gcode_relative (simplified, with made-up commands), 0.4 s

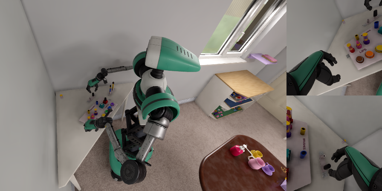R 412 -348 82, 3 1 -100, 94 33 3, 31, tips 15 24 124, 24 70 125, 6 70 125, -10 40 66, -22 39 60. L 376 73 122, 0 0 -100, -90 43 0, 38, tips 15 -21 125, 24 -73 126, 6 -73 126, -10 -40 66, -21 -39 60. Base. Camera 292 571 1019, -28 -66 -70, -96 16 23

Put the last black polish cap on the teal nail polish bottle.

T1 G91 G1 X0.6 Y0.1 Z-4.2 A0.0 B0.0 C0.0 S30.8
T2 G91 G1 X0.0 Y0.0 Z0.0 A0.0 B0.0 C0.0 S37.9
